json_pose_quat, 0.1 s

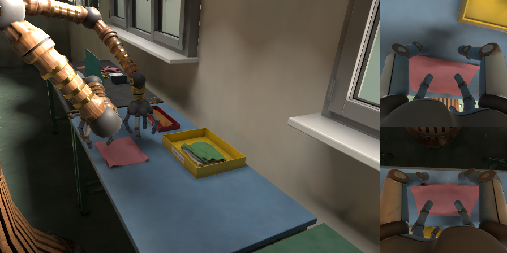R 403 108 97, 0 -1 -100, 68 73 0, 99, tips 0 -59 179, 60 0 179, 0 59 179, -60 0 179. L 649 138 92, 7 -2 -100, 82 -57 7, 100, tips 0 60 179, 60 0 179, 0 -60 179, -59 0 179. Base. Camera 93 -1316 808, 46 79 -40, 87 -48 6
{"right": {"position": [0.403, 0.108, 0.097], "rotation": [0.001, 0.366, 0.930, -0.003], "gripper": 0.099, "thumb": [0.000, -0.059, 0.179], "index": [0.060, 0.000, 0.179], "middle": [0.000, 0.059, 0.179], "ring": [-0.060, 0.000, 0.179]}, "left": {"position": [0.649, 0.138, 0.092], "rotation": [0.027, 0.886, 0.462, 0.025], "gripper": 0.100, "thumb": [0.000, 0.060, 0.179], "index": [0.060, 0.000, 0.179], "middle": [0.000, -0.060, 0.179], "ring": [-0.059, 0.000, 0.179]}, "base": [0.000, 0.000, 0.000]}

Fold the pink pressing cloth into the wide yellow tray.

{"right": {"position": [0.402, 0.118, 0.076], "rotation": [0.000, 0.379, 0.926, 0.001], "thumb": [0.000, -0.060, 0.179], "middle": [0.000, 0.060, 0.179], "ring": [-0.059, 0.000, 0.179]}, "left": {"position": [0.651, 0.129, 0.076], "rotation": [0.007, 0.910, 0.415, 0.013], "ring": [-0.060, 0.000, 0.179]}}
